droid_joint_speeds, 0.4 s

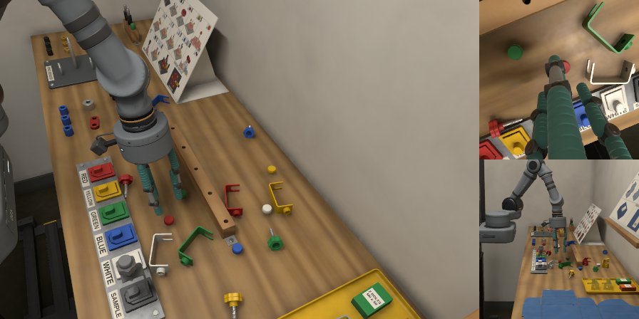R joints -60 84 25 129 -19 22 -40, 422 -17 72, 8 -12 -99, 37 -92 14, 50. Torso joints 787. Base. Camera 318 -529 672, 36 63 -69, 89 -46 4

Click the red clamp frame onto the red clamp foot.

[0.34, -0.62, 0.03, -0.08, -0.26, 0.02, -1.50, 0.61, 0.000, 0.000, 0.000, 0.000]
